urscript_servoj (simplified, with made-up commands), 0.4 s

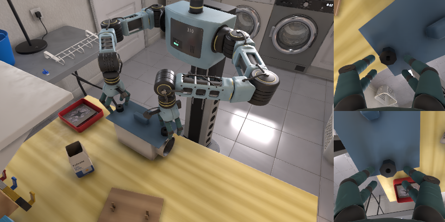R joints 89 10 -86 69 -95 97 -119, 527 -25 151, 0 -9 -100, 100 -4 0, 58, tips 18 -38 131, 19 37 131, -19 36 131, -19 -36 131. L joints 86 54 -83 104 91 -98 119, 458 236 151, -8 2 -100, -36 -93 1, 59, tips 19 37 131, 19 -38 131, -19 -37 131, -19 37 131. Torso joints 767. Base. Camera 842 609 756, -50 -51 -69, -71 71 -1
right: servoj([1.5558, 0.1667, -1.5057, 1.2053, -1.6540, 1.7001, -2.0694])
right: rq_move(122)
right: set_thumb([0.018, -0.038, 0.131])
right: set_index([0.019, 0.037, 0.131])
right: set_middle([-0.019, 0.036, 0.131])
right: set_ring([-0.019, -0.036, 0.131])
left: servoj([1.4966, 0.9423, -1.4410, 1.8110, 1.5880, -1.7183, 2.0689])
left: rq_move(121)
left: set_thumb([0.019, 0.037, 0.131])
left: set_index([0.019, -0.038, 0.131])
left: set_middle([-0.019, -0.037, 0.131])
left: set_ring([-0.019, 0.037, 0.131])
set_torso([0.767])
set_base([0.000, 0.000, 0.0000])

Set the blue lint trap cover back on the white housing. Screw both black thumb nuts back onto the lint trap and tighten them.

right: servoj([1.6053, 0.1897, -1.4735, 1.2394, -1.6190, 1.7565, -2.0580])
right: rq_move(121)
right: set_thumb([0.019, -0.038, 0.132])
right: set_ring([-0.019, -0.037, 0.131])
left: servoj([1.5452, 0.9570, -1.4022, 1.8297, 1.6382, -1.7862, 2.0804])
left: set_thumb([0.019, 0.038, 0.131])
set_base([0.000, 0.000, -0.0001])
